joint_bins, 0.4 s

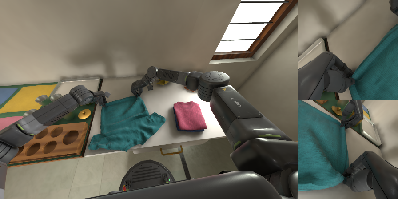R joints 83 16 -100 57 122 -45 -55, 576 7 846, 1 7 -100, 19 98 7, 0, tips 13 39 125, 22 49 125, 3 51 126, -13 47 122, -28 49 109. L joints 57 49 -65 102 40 -68 52, 528 229 847, -3 -1 -100, -100 3 3, 0, tips 16 -39 125, 22 -52 126, 5 -48 126, -12 -47 122, -28 -49 109. Torso joints 294. Base. Head -8 48. Camera 90 -8 1380, 63 -10 -77, -14 -99 1

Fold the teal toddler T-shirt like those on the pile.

131 151 126 150 121 135 140 0 128 128 128 128 128 128 128 128 128 128 128 128 128 128 128 135 114 121 123 126 131 124 0 128 128 128 128 128 128 128 128 128 128 128 128 128 128 128 129 128 128 128 128 128
